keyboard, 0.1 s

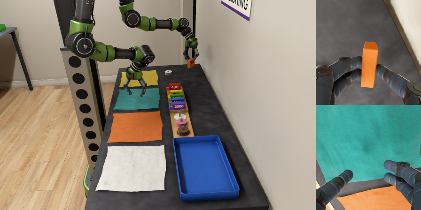R -152 659 1271, 0 100 0, 99 0 -17, 49, tips 0 -33 145, 12 33 147, -12 33 147. L 197 631 1681, 0 100 0, 81 0 -58, 17, tips 0 18 145, 12 -16 146, -12 -16 146. Base. Camera 737, -2 50 86, 100 5 0

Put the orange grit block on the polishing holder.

L> a7 r5 s17 e3 x15
